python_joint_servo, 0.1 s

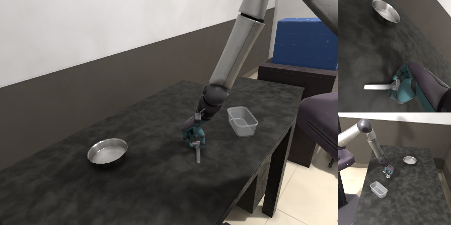R joints -50 57 12 103 60 -12 -63, 298 432 18, -10 -15 -98, 56 81 -19, 16, tips 14 25 124, 15 69 125, 6 44 65, -10 41 58, -22 41 53. Torso joints 718. Camera -364 513 537, 88 1 -48, -4 -99 -9
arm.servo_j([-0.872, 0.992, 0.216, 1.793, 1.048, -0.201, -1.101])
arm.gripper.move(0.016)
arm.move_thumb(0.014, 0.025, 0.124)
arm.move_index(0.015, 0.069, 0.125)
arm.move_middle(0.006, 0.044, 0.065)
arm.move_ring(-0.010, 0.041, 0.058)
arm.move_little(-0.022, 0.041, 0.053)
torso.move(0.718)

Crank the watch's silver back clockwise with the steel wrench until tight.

arm.servo_j([-0.875, 1.003, 0.212, 1.793, 1.051, -0.199, -1.103])
arm.gripper.move(0.002)
arm.move_thumb(0.016, 0.036, 0.122)
arm.move_index(0.017, 0.058, 0.123)
arm.move_middle(0.006, 0.044, 0.063)
arm.move_ring(-0.010, 0.042, 0.057)
arm.move_little(-0.021, 0.042, 0.052)
